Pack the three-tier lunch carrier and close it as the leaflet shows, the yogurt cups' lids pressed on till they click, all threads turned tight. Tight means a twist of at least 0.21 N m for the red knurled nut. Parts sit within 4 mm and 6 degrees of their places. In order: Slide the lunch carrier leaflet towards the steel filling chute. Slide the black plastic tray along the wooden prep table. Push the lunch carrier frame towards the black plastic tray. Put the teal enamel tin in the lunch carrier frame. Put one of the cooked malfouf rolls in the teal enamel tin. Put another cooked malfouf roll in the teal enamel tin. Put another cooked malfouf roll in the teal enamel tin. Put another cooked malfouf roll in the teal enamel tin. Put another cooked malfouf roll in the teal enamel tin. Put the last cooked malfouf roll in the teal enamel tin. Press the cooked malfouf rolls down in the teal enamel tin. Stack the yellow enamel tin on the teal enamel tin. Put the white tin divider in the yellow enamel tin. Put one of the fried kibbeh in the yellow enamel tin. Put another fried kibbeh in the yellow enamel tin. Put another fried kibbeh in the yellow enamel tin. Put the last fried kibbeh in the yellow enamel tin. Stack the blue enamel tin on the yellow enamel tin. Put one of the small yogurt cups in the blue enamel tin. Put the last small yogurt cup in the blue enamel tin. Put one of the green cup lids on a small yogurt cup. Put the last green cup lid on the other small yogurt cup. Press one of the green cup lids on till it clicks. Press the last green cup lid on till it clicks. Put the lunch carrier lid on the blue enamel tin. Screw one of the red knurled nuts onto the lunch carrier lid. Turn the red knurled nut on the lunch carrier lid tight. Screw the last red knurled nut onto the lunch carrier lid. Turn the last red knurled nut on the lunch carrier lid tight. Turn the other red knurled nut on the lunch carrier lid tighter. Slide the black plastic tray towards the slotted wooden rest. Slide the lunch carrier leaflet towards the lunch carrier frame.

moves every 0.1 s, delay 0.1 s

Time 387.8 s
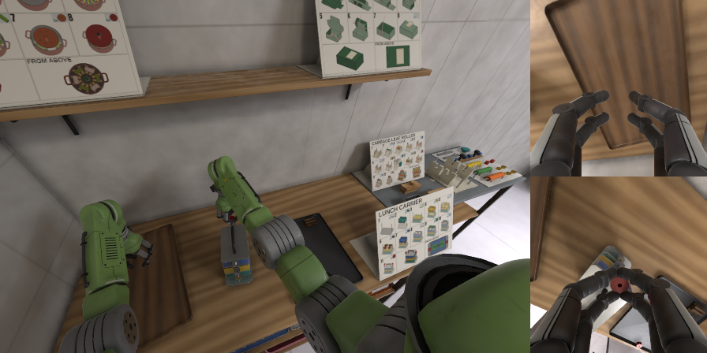C540 R468664377500600500561500580000t519492646i518505646m482509645r482494646e510601312 L389672338500600500401500484027t518521647i518479647m482478647r482522647e426620271

hold
hold
R501501499
Ri500496499
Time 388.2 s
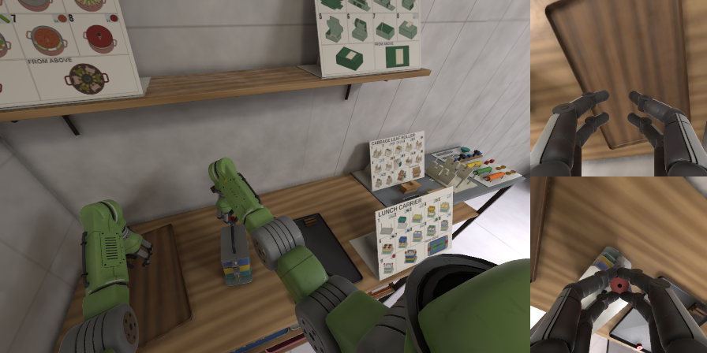C540 R468664378500600500561500579000t519492646i518505646m482509645r482494646e510601312 L389672339500600500401500484027t518521647i518479647m482478647r482522647e426620271

R501500499
R501499499
hold
R501500498
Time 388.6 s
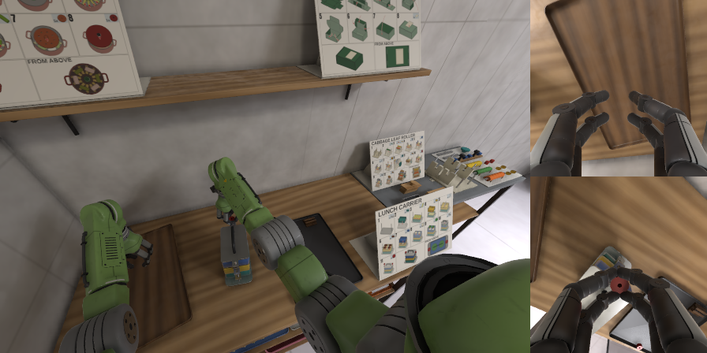C540 R468664378500600500561500580000t519492646i518505646m482509645r482494646e510601312 L389672339500600500401500484027t518521647i518479647m482478647r482522647e426620271

R502500497
hold
R503500499
hold
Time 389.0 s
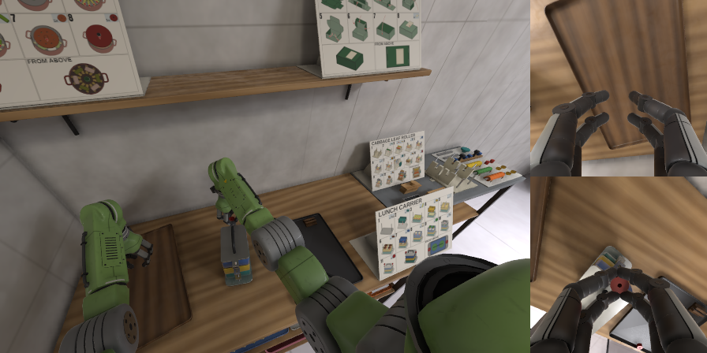C540 R468664377500600500561500580000t519492646i518505646m482509645r482494646e510601311 L389672339500600500401500484027t518521647i518479647m482478647r482522647e426620271

R502500501
R501500501
R500500500
R500500498
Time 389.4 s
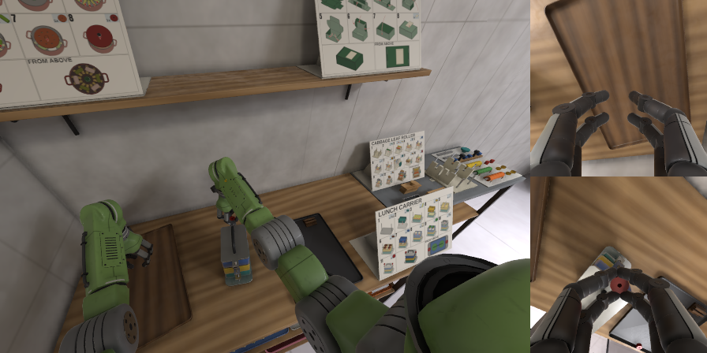C540 R469664378500600500561500580000t519492646i518505646m482509645r482494646e510601312 L389672339500600500401500484027t518521647i518479647m482478647r482522647e426620271

R501501498
R502502498
hold
hold
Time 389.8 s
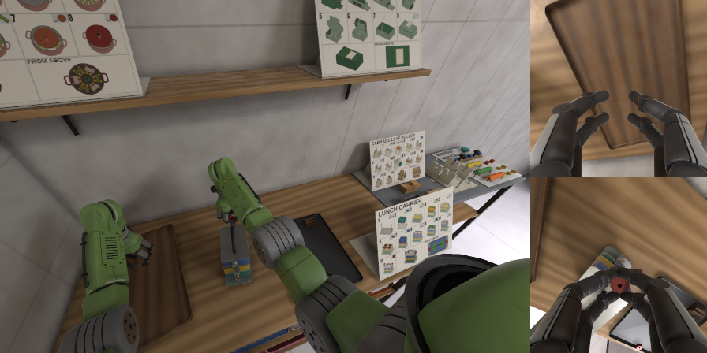C540 R468664378500600500561500580000t519492646i518505646m482509645r482495646e510601312 L389672339500600500401500484027t518521647i518479647m482478647r482522647e426620271

hold
R501501498
hold
R501500499
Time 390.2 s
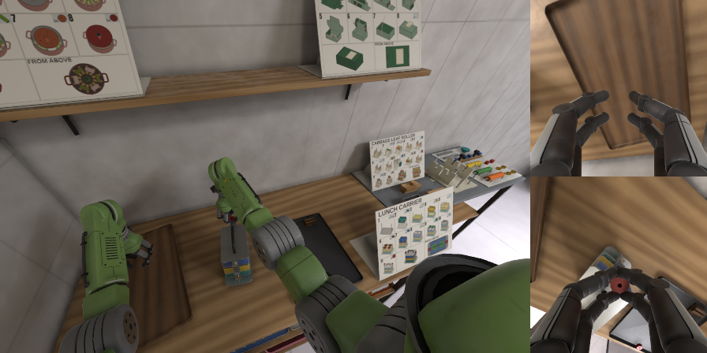C540 R468664378500600500561500580000t519492646i518505646m482509645r482495646e510601312 L389672339500600500401500484027t518521647i518479647m482478647r482522647e426620271

hold
R500500499
R500499498
hold
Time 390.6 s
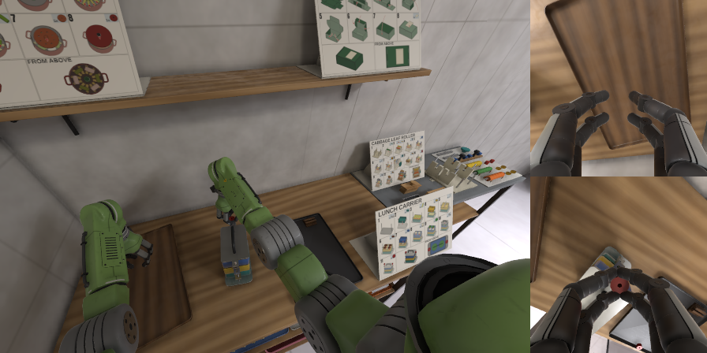C540 R468664378500600500561500580000t519492646i518505646m482509645r482494646e510601312 L389672339500600500401500484027t518521647i518479647m482478647r482522647e426620271

R501500497
hold
R502500497
R503500497
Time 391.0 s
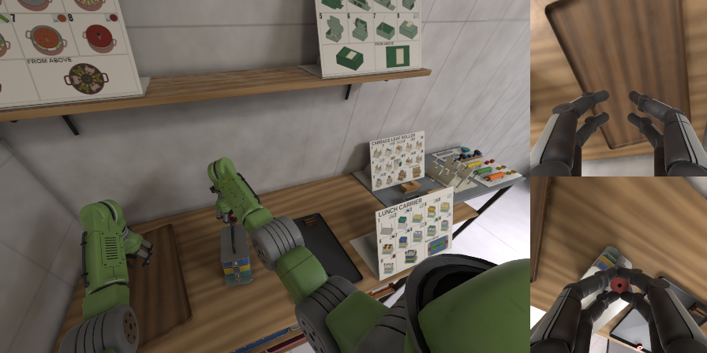C540 R468664377500600500561500580000t519492646i518505646m482509645r482494646e510601311 L389672339500600500401500484027t518521647i518479647m482478647r482522647e426620271

R503499498
R503499499
R503500500
R503500501
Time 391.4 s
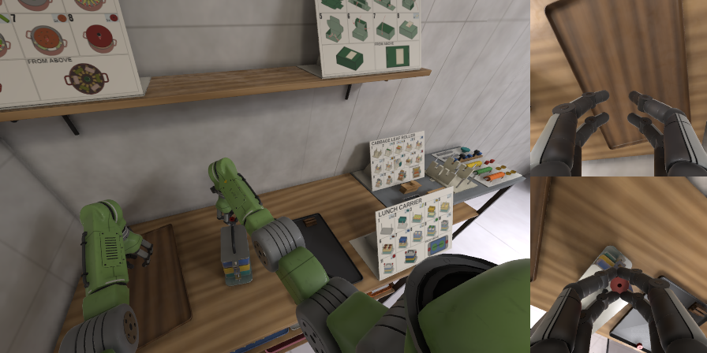C540 R469664377500600500561500580000t519492646i518505646m482509645r482494646e510602311 L389672339500600500401500484027t518521647i518479647m482478647r482522647e426620271

hold
R501499501
hold
R500498501
